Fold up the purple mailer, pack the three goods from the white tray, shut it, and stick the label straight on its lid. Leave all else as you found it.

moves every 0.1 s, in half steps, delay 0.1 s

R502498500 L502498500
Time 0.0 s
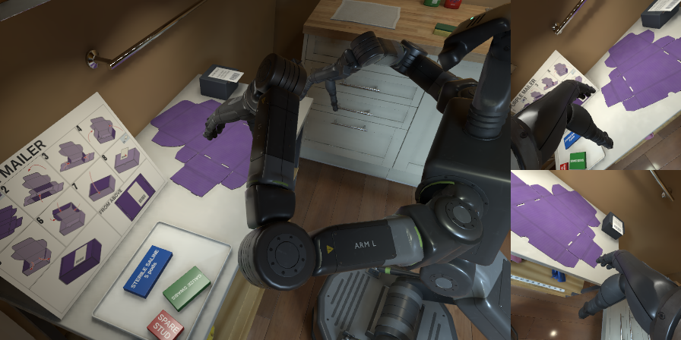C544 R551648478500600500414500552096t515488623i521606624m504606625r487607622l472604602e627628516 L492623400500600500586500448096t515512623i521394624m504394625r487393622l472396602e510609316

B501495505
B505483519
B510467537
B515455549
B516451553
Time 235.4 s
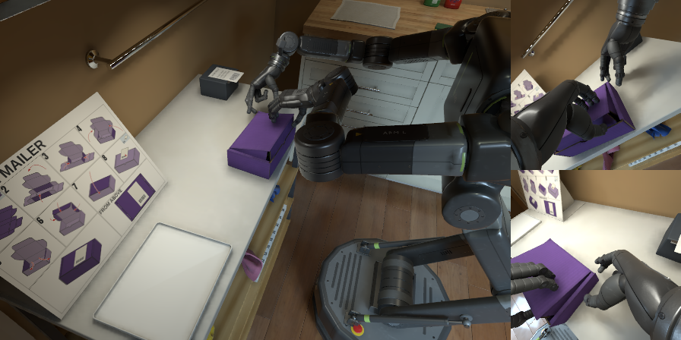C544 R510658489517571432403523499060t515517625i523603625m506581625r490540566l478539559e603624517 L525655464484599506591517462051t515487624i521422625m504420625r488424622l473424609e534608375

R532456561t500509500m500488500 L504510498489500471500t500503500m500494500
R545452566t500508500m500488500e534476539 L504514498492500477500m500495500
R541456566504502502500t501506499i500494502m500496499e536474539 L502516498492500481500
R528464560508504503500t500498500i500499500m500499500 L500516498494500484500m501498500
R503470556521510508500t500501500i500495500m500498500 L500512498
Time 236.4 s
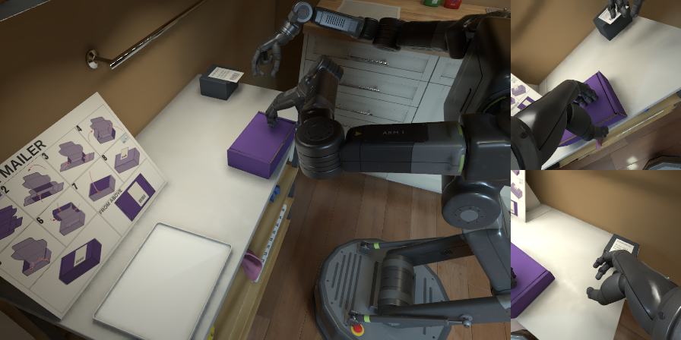C544 R509644521494593463402502522032t515528624i524585625m506566625r490540566l478539559e613613529 L526656464505600498592495462059t515490624i521417625m504416626r488416622l473414609e534607376

R456486546555524529500i500487500 L497462494500502500500
R458490540555524531500i500488500 L493474493500506500500
R463494532553522531500i500491500 L486482483500512500500
R468498521547518534500t501517495i499494499m500492497r500500499l501500499 L478486476500522498500
R477506512538512541500t500501500i500499500m500499500r500500501l501500500 L464486463502534498500
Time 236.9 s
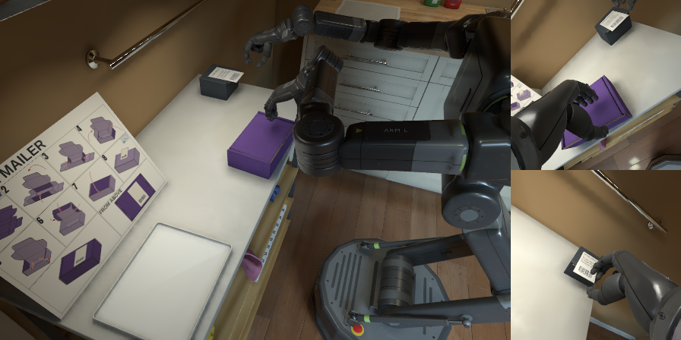C544 R498642533467594508412466533019t515532624i524568625m506564625r490540566l478539559e614616528 L524650461505600497589494455058t515490624i521417625m504417625r488416622l473414609e532604372

R488518505531506549500t500501500i500499500m500499500r500500501 L456488456502542498500
R496528502523500556500t499491502i500498501m500504502l500500501 L449488449504550498500
R502534498519498556500t500495501 L446490445504554498500e492486418
R507540491517498551500i500498500 L447492447504552498500
R513542485514498545500m500501500e522636377 L449494451502548498500
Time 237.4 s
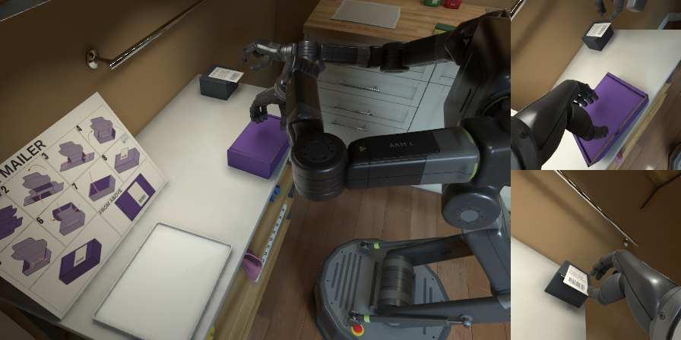C544 R495647534435572524433430525021t515529624i523566626m506565625r490540567l479539560e621631523 L513648451506600497567494426058t515490624i521417625m504417625r488416622l473414609e530602357

R517542484514500541500 L453496454502546498500
R519546488513502533500 L449496449502552498500
R517548488511504527500 L442496441502558498500
R509540491508502517500 L440498439504558498500
R499530492505502512500 L447498447504554498500
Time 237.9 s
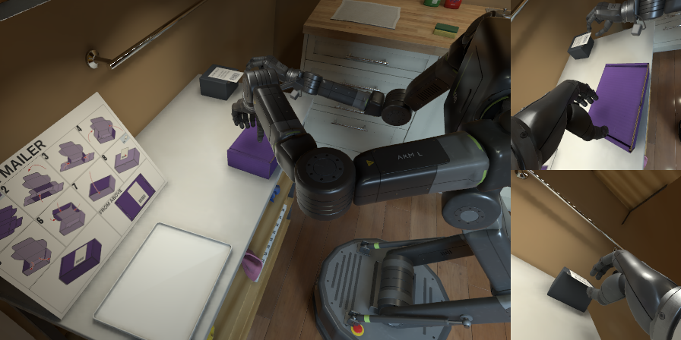C544 R497657530417546530456411516022t515528624i524565625m506565625r490540567l479539560e619659482 L499647437507600496526494404058t515490624i521417625m504417625r488416622l473414609e531601345

R488516503503502508500 L466498465502538500500
R481508508501502506500 L489496487
R483502510500500504500
L502498500
R500498500
